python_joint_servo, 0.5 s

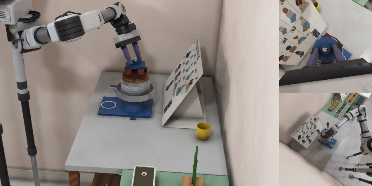R joints 45 112 -84 124 -96 96 116, 692 67 242, 41 -30 -86, -60 -80 0, 46. Torso joints 650. Base. Camera 945 -1577 961, -12 88 -47, 99 15 2
arm.servo_j([0.787, 1.953, -1.465, 2.168, -1.674, 1.677, 2.022])
arm.gripper.move(0.046)
torso.move(0.650)
base.move(0.000, 0.000, 0.000)

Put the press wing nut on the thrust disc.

arm.servo_j([0.734, 1.989, -1.419, 2.208, -1.600, 1.721, 2.112])
arm.gripper.move(0.050)
